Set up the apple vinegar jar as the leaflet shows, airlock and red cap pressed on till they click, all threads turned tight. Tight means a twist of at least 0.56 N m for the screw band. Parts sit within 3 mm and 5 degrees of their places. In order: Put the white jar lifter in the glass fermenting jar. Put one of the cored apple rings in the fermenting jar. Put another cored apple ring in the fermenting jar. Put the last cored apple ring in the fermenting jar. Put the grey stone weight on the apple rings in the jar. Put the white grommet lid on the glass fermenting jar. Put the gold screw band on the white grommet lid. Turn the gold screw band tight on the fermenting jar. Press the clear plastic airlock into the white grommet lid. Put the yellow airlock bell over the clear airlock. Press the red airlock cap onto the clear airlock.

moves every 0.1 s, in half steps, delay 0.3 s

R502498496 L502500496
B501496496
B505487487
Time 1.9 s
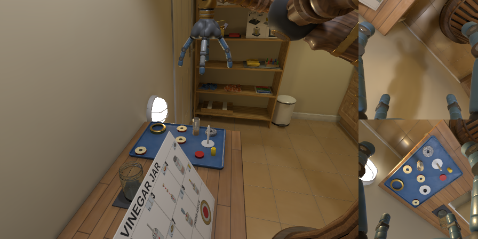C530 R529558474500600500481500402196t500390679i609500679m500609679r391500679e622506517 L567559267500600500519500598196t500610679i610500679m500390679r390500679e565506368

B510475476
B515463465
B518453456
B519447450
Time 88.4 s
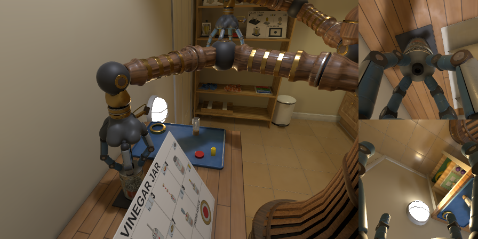C530 R568558566500600500451500413196t500390679i609500679m500609679r391500679e671506578 L460611370500600500597500526047t500533679i533500679m500467678r468500678e542541435

L501492497
L503490498
L503490498
hold
hold
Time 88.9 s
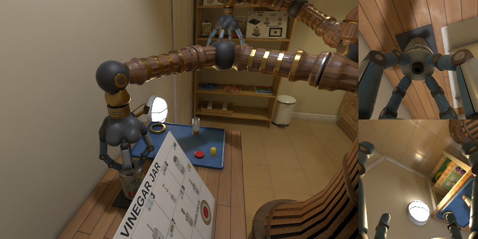C530 R568558566500600500451500413196t500390679i609500679m500609679r391500679e671506578 L460610370500600500597500526048t500534679i534500679m500466679r467500678e542541435

hold
L502472503
L502450513500498500500t500503500i504500500m500497500r496500500e505470504
L506450547501496502500t500509500i509500500m500491500r491500500
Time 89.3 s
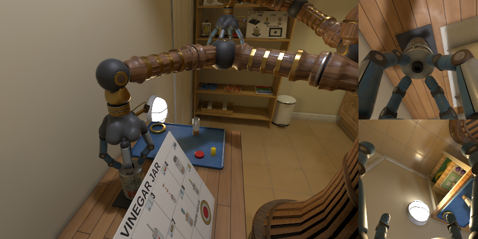C530 R569558566500600500451500413196t500390679i609500679m500609679r391500679e671506578 L460609370500600500597500526048t500534679i534500679m500466679r466500678e542540435

L508468579500494500500t500514500i514500500m500486500r486500500
L509488598500492500500t500517500i517500500m500482500r483500500
L510506602500490500500t500516500i517500500m500482500r483500500e539506546
L510518602500492500500t500511500m500488500e541508545
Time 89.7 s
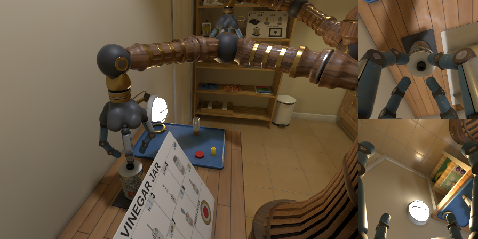C530 R569558565500600500451500413196t500390679i609500679m500609679r391500679e671506578 L461601378499600500596501528058t500539679i539500679m500462678r461500678e545535438

L510522600502492499500i507500500
L509526598502492499500
L508530596500492500500e534520532
L508532596500492500500
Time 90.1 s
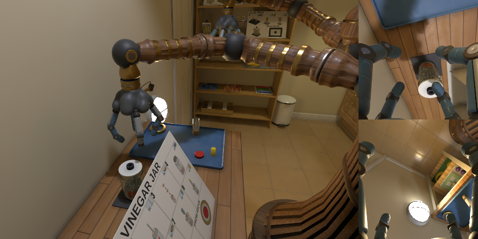C530 R568558566500600500451500413196t500390679i609500679m500609679r391500679e671506578 L463603401500600499594501534095t500557679i556500679m500443679r444500678e554536449

L508530596503492501500
L511532597503492501500e527518522
L510536595501492502500e524520520
L508536596501492502500e521524517
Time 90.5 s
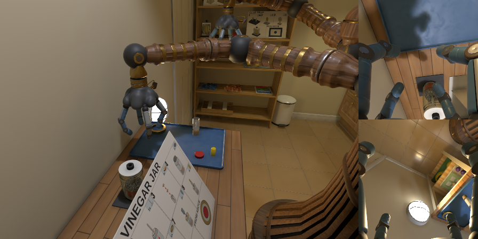C530 R569558566500600500451500413196t500390679i609500679m500609679r391500679e671506578 L465609423500600499591500541097t500558679i558500679m500442679r442500678e563540457

L508536596503494501500e518524512
L509538594502494499500e513522508
L509536594501492502500e509522506
L509536594501492502500e511524505
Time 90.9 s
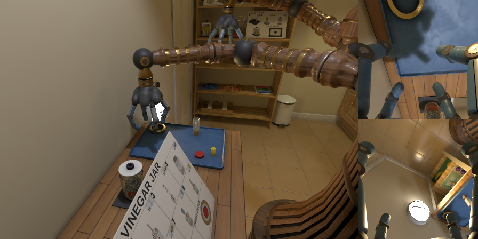C530 R569558566500600500451500413196t500390679i609500679m500609679r391500679e671506578 L467617445500600499589500546097t500558679i558500679m500442679r442500678e570544462

L508534589503494501500e502520499
L508534572e494526495
L506522552e497516495
L504510524
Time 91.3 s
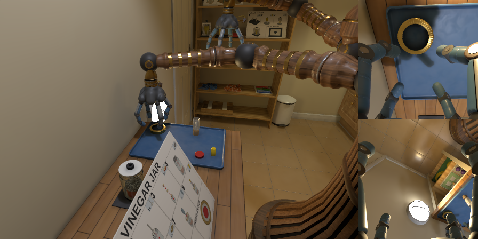C530 R569558566500600500451500413196t500390679i609500679m500609679r391500679e671506578 L469626466500600499586500551097t500558679i558500679m500442679r442500678e573548464

hold
L499498496501500502500
L501498497
L501502497
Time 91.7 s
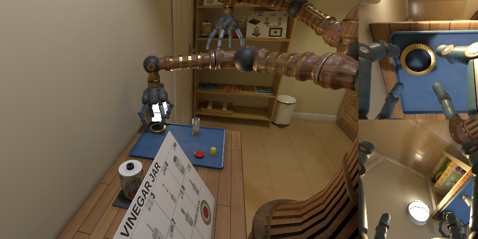C530 R568558566500600500451500413196t500390679i609500679m500609679r391500679e671506578 L470630476500600500585500552097t500558679i558500679m500442679r442500678e574551464

L502516496
L501534494
L501540494
L502538496
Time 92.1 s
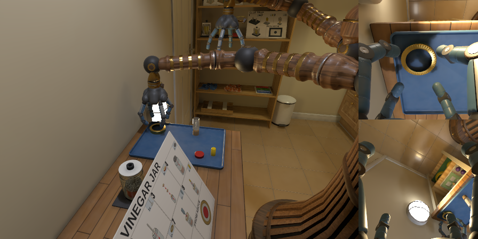C530 R569558566500600500451500413196t500390679i609500679m500609679r391500679e671506578 L469631476500600500585500552097t500558679i558500679m500442679r442500678e574552464

L503536498
L502530499
L501514497e487506492
L502504496
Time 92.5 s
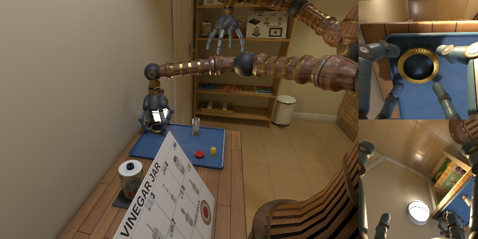C530 R568558566500600500451500413196t500390679i609500679m500609679r391500679e671506578 L470639476500600500585500552097t500558679i558500679m500442679r442500678e573557464

hold
Lt500498500i498500500m500502500r502500500
Lt500495500i495500500m500505500r504500500
hold
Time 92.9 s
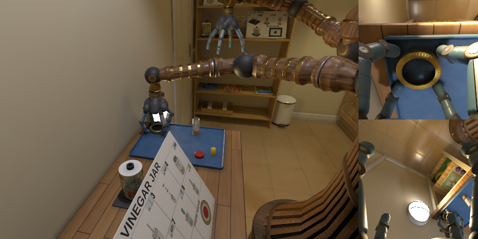C530 R569558566500600500451500413196t500390679i609500679m500609679r391500679e671506578 L470642476500600500585500552097t500558679i559500679m500442679r442500678e573558463

Lt500495500m500504500r504500500
Lt500495500i495500500m500504500r504500500
Lm500504500
Lt500501500i495500500m500500501r504500500
Lt500501500i495500500m500499500r504500500
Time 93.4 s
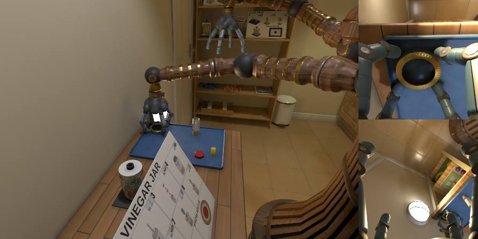C530 R569558566500600500451500413196t500390679i609500679m500609679r391500679e671506578 L470642476499600500585500552086t500553679i556500679m500447679r446500678e573558463

Li495500500r499500500
L501500497t500496499i496500499m500505499r504500499
Lt500490497i486500496m500515496r513500496
Lt500484495i478500493m500524493r522500493
Lt500483495i476500492m500525492r524500493
Lm500524492r523500493
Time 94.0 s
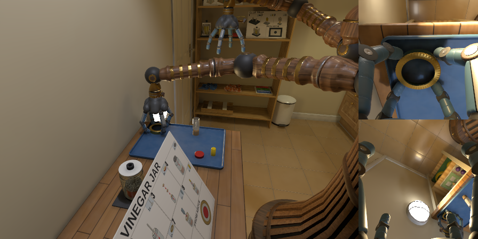C530 R569558566500600500451500413196t500390679i609500679m500609679r391500679e671506578 L470642476499600500585500552084t500551679i551500679m500448679r448500678e573558463

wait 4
L502498496
hold
hold
hold
L510478493
L520458486500496500500
L523452474500484500500
L522460461500470500500
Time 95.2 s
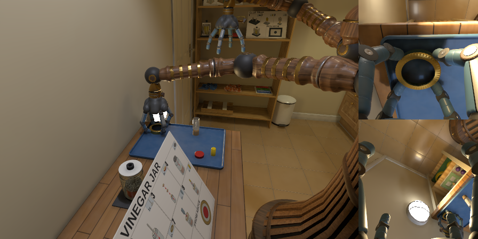C530 R569558566500600500451500413196t500390679i609500679m500609679r391500679e671506578 L470642476500600500585500552081t500550678i550500678m500450678r450500678e573558463

L514468454500464500500e503480505
L512470453499464498500
L508472451499466498500
L505474451499466498500
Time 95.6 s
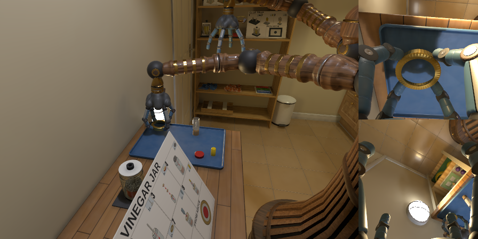C530 R569558566500600500451500413196t500390679i609500679m500609679r391500679e671506578 L474634471499600500579501562081t500550678i550500678m500450678r450500678e579554467

L502474450500464500500
L501474448500464500500
L500476447499464498500e484484491
L498476448499464498500e480486489
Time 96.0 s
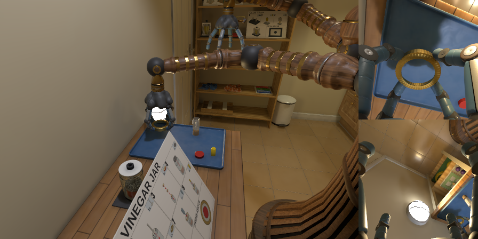C530 R568558566500600500451500413196t500390679i609500679m500609679r391500679e671506578 L475628461500600500559500581081t500550678i550500678m500450678r450500678e580550468

L497476449500466500500e480494489
L497478449500466500500e483494490
L497480446499464498500e479492488
L495478447499464498500
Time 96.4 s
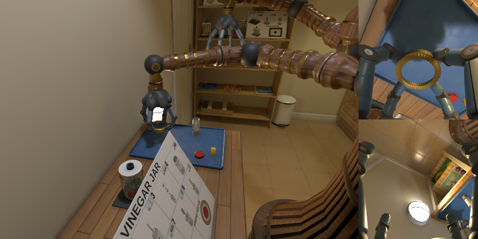C530 R569558566500600500451500413196t500390679i609500679m500609679r391500679e671506577 L475623450500600500534500594081t500550678i550500678m500450678r450500678e578547467

L494478448500466500500
L493480447500466500500
L494480446500464500500
L495480447500464500500e477488484
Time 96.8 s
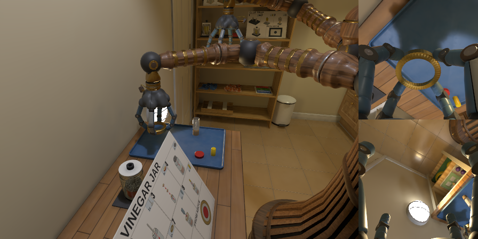C530 R569558566500600500451500413196t500390679i609500679m500609679r391500679e671506578 L474618439500600500508500600081t500550678i550500678m500450678r450500678e575545465

L494480448500466500500
L493480447500466500500
L493482447500464500500
L490482446500464500500
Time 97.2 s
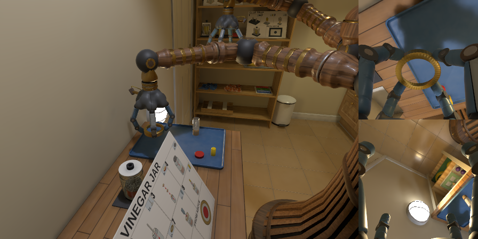C530 R568558566500600500451500413196t500390679i609500679m500609679r391500679e671506578 L472614428500600500481500598081t500550678i550500678m500450678r450500678e571542463

L490482446500466500500
L493484447500466500500e473494478
L493484447500464500500e471490476
L493482447500464500500e470490474
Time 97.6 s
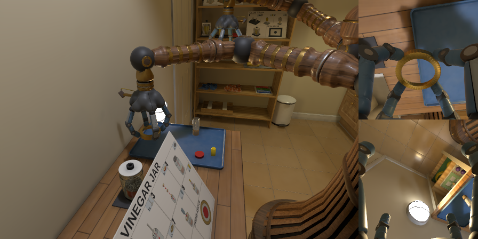C530 R569558566500600500451500413196t500390679i609500679m500609679r391500679e671506578 L470610417500600500455499589081t500550678i550500678m500450678r450500678e566541459

L493482447500466500500
L491484445498466501500
L490486446498464501500
L490486446500464500500
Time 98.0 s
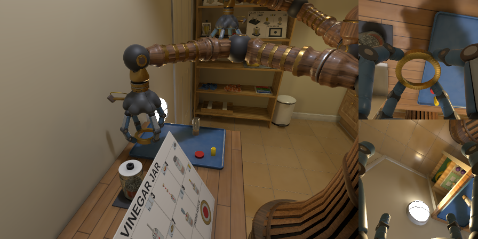C530 R569558566500600500451500413196t500390679i609500679m500609679r391500679e671506578 L468607406500600501433499574081t500550678i550500678m500450678r450500678e560538454

L491486445500466500500e468494468
L491486445500466500500e471490469
L493488447500464500500
L491488445500464500500
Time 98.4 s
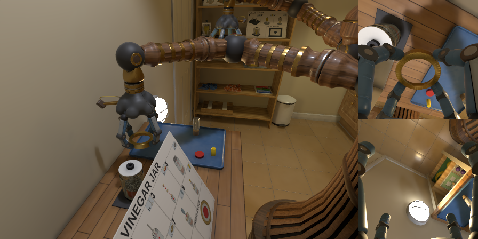C530 R569558566500600500451500413196t500390679i609500679m500609679r391500679e671506578 L465603395499600500415500553081t500550678i550500678m500450678r450500678e554538449

L490490444500468500500
L489494442500474500500
L490502444500486500500e473500465
L492510450
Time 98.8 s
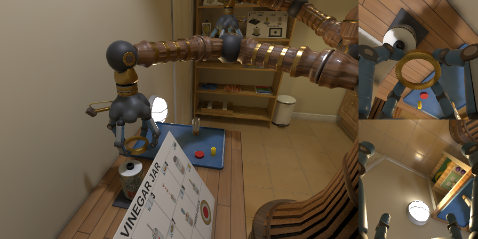C530 R569558566500600500451500413196t500390679i609500679m500609679r391500679e671506578 L463601383500600500404500528081t500550678i550500678m500450678r450500678e549536443

L497508471
L500502490
L502498499
hold
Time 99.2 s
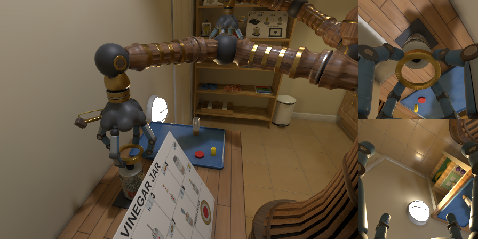C530 R568558566500600500451500413196t500390679i609500679m500609679r391500679e671506578 L461601372500600500401500516081t500550678i550500678m500450678r450500678e543536435

L502502499t500481494i473501491m501528490r527500491
L502516499t500474490i464501485m501537484r536500485
L502530499i463501484m500538483r538500484
L500536500501498502500t500474489i463500484m500539483
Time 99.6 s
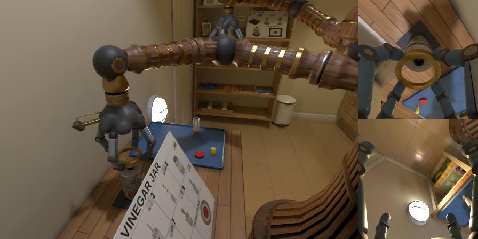C530 R569558566500600500451500413196t500390679i609500679m500609679r391500679e671506578 L461601370500600500401500516081t500550678i550500678m500450678r450500678e542536435

L501536497
L501534497t500473489
L501534497e499516498
L503532498
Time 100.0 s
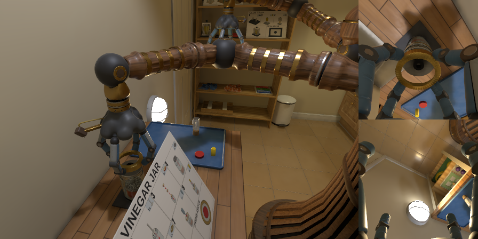C530 R568558566500600500451500413196t500390679i609500679m500609679r391500679e671506578 L460607371500600500401500516080t500549678i550501678m500450678r450500678e542540435

L503524498
L502520499
L502520499
hold
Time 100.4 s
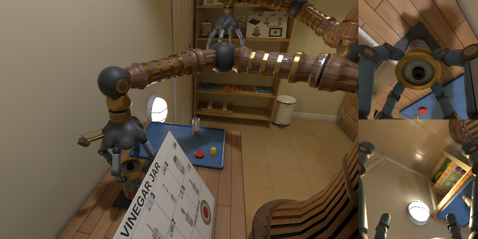C530 R569558566500600500451500413196t500390679i609500679m500609679r391500679e671506578 L460614370499600500401499515080t500549678i549500678m501450678r450500678e542543435

hold
L502520499500526500500
L502520499500552500500
L502520499501572497500e499510498
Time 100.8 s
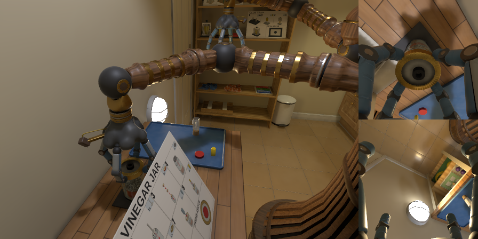C530 R569558566500600500451500413196t500390679i609500679m500609679r391500679e671507578 L460614370499600500401499515079t500549678i550501678m501450677r450500678e542544435

L502520499501588497500e499506498
L502520499500594500500e501508502
L503518501500596500500e501512502
L503518501500596500500e501510502
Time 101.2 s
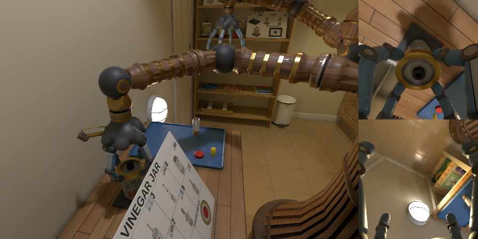C530 R569558566500600500451500413196t500390679i609500679m500609679r391500679e671506578 L460614370499600500412500547079t500549678i549500678m500450678r450500678e542544435

L502518499500596500500e497512499
L502518499499596498500e500514500
L502518499499596498500e497512499
L502518499500596500500e500510500
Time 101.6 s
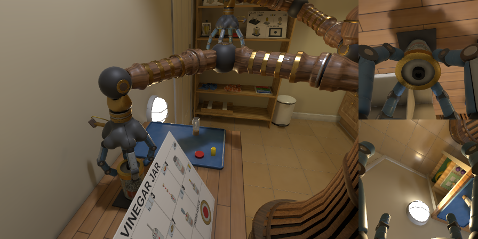C530 R569558566500600500451500413196t500390679i609500679m500609679r391500679e671506578 L460614371499600500464500593079t500549678i549500678m500450678r450500678e542543435

L503518498500596500500e498512501
L503516498500594500500e498512501
L502516499500594500500e499512498
L502516499499596498500e500512500
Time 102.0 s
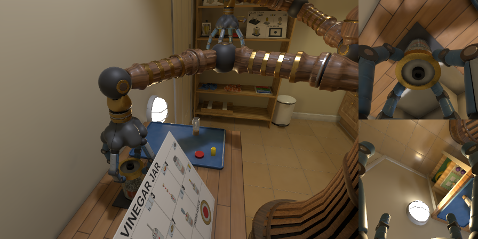C530 R569558566500600500451500413196t500390679i609500679m500609679r391500679e671506578 L460614371499600500535500594079t500549678i549500678m500450678r450500678e542543435

L502516499499596498500e500512500
L502516499500596500500e500510500
L503516498500586500500e500510500
L502516499500570500500
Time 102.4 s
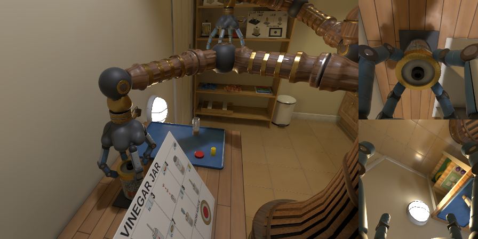C530 R569558566500600500451500413196t500390679i609500679m500609679r391500679e671506578 L460615371500600500588500548079t500549678i549500678m500450678r450500678e542544435

L502514499500546500500
hold
hold
hold
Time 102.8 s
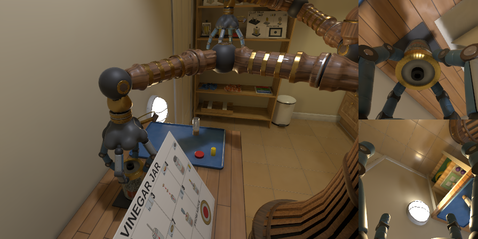C530 R569558566500600500451500413196t500390679i609500679m500609679r391500679e671506578 L460615371499600500599501487079t500549678i549500678m500450678r450500678e542544435

L502506499
L502498499t500480493i471500489m500530489r529500489
L502498499t500493498i490500497m500511497r510500497
L503498498500500500500t500501500i501500500m500499500r500500501
L503498498t500501500r499500500
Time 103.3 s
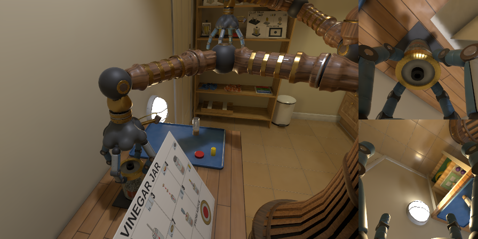C530 R569558566500600500451500413196t500390679i609500679m500609679r391500679e671506578 L461615371500600500598500479079t500549678i549500678m500450678r450500678e542544435

Lt500501500i501500500m500499500r499500500
Lt500502500i502500500m500499500r499500500
Lt500506500i506500500m500495500r495500500
Lt500507500i507500500m501494500r494500500
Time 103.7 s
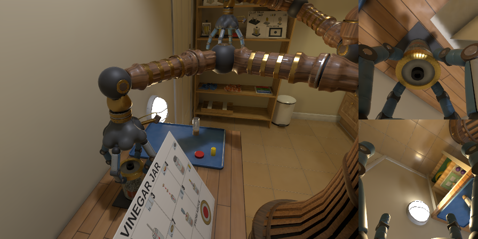C530 R568558566500600500451500413196t500390679i609500679m500609679r391500679e671506578 L461614371500600500598500479084t500551678i551500678m499447678r447500679e542544435

hold
hold
hold
L501494497i500500501
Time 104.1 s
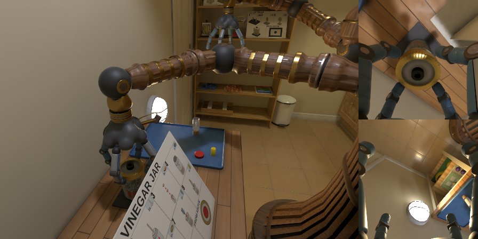C530 R569558566500600500451500413196t500390679i609500679m500609679r391500679e671506578 L461614371500600500598500479095t500557678i557500678m500443678r443500679e542544436

L501488497500496500500t500500501m500500501
L502490499500476500500
L502496499500452500500e498496497
L502500499500428500500
L501500497501412502500
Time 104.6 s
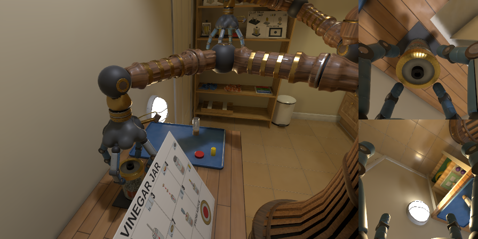C530 R568558566500600500451500413196t500390679i609500679m500609679r391500679e671506578 L461613370500600500598500480098t500559678i559500679m500441678r441500678e542544435

L502500496501408502500e498500497
L503500498502406499500
L502498499502406499500
L501498497500406500500e498504497
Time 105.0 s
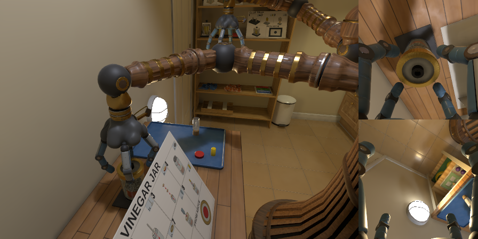C530 R568558566500600500451500413196t500390679i609500679m500609679r391500679e671506578 L460613371500600500595501531098t500559679i558500679m500441679r441500678e542544435

L501500497500406500500
L502500499501406502500e499502498
L503500498501406502500
L502498499500406500500e498500497
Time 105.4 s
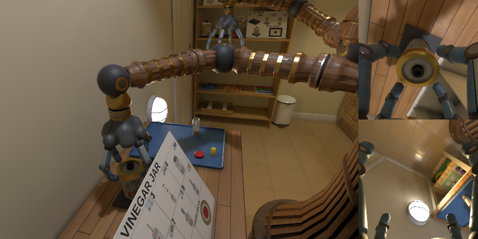C530 R568558566500600500451500413196t500390679i609500679m500609679r391500679e671506578 L461613370500600500551500586098t500559679i558500679m500441679r441500678e542543435

L502500499500406500500
L502500499500406500500
L502498496500406500500e498504497
L502498496500406500500
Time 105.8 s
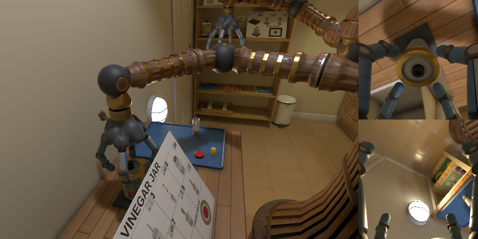C530 R569558566500600500451500413196t500390679i609500679m500609679r391500679e671506578 L461613371500600500481500598098t500559679i558500679m500441679r441500678e542543435

L502500499501406502500e499502498
L502500499500408500500
L502498499500408500500e498500497
L501500497500414500500
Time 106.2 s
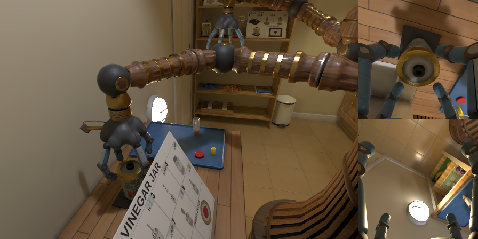C530 R568558566500600500451500413196t500390679i609500679m500609679r391500679e671506578 L461613370500600500421500561098t500559679i558500679m500441679r441500678e542544435

L502500499500428500500
L502498496500450500500e498502497
L501498497500476500500
hold
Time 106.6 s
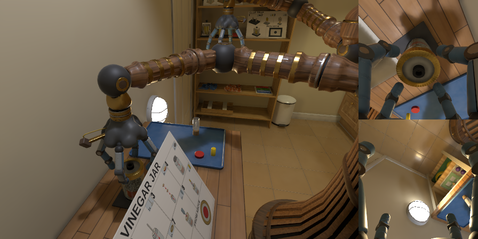C530 R569558566500600500451500413196t500390679i609500679m500609679r391500679e671506578 L461613371500600500400500496098t500559679i558500679m500441679r441500678e542544435

hold
Lt500494500i495500500m500506500r504500501
hold
L503500498t500494500i495500500m500506500r505500500
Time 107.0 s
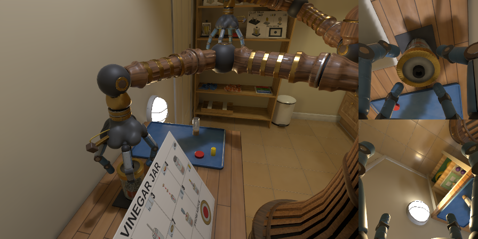C530 R568558566500600500451500413196t500390679i609500679m500609679r391500679e671506578 L460613370500600500404500473098t500559679i558500679m500441679r441500678e542543435

Lt500494500i495500500m500506500r506500500
Lt500499500i495500500m500506500r506500500
Li495500500m500506500r505500500
Lt500498499i499500499m500502499r501500499
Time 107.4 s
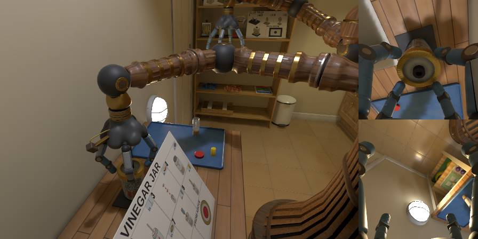C530 R568558566500600500451500413196t500390679i609500679m500609679r391500679e671506578 L461613370500600500404500473086t500553679i553500679m500447679r445500679e542544435

Lt500487497i486500496m500514496r514500496
Lt500476492i471500489m500528489r529500489
Lt500469487i459500482m500540481r540500482
L502504499t500470488r539500483
L502516499t500471488i461500483m500540482
L502522499500510500500
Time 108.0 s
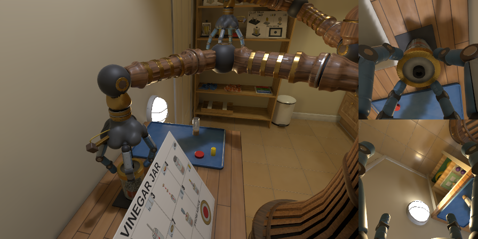C530 R568558566500600500451500413196t500390679i609500679m500609679r391500679e671506578 L461613370500600500404500473081t500551679i550500679m500451679r450500679e542544435

L502520499500532500500
L502520499502538499500e499508498
L502520499502524499500
hold
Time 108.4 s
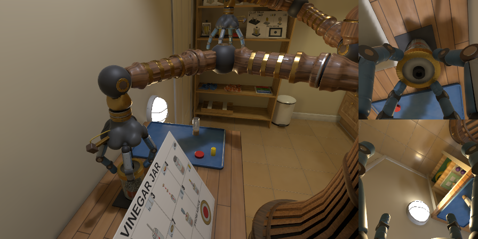C530 R569558566500600500451500413196t500390679i609500679m500609679r391500679e671506578 L461613370499600500403499476079t500550679i549500678m500451678r450500678e542544435

hold
hold
L502520499500540500500
L502520499500580500500e500514500
